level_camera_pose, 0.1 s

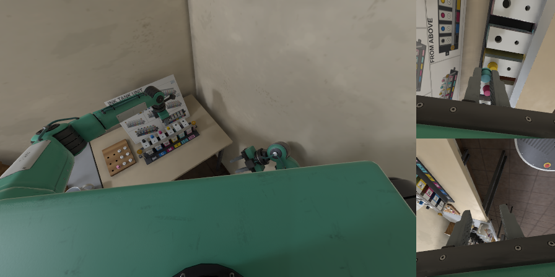R 131 643 210, -67 74 -3, 48 41 -77, 44. L -255 682 498, 0 100 -1, 56 0 -83, 14. Base. Head -6 61. Camera 826, 0 87 49, 100 0 0
R533661303433574497548541423044 L436671375500600499556500417014 B500500500 E500500

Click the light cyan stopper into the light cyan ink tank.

L447672378500600500556500417000
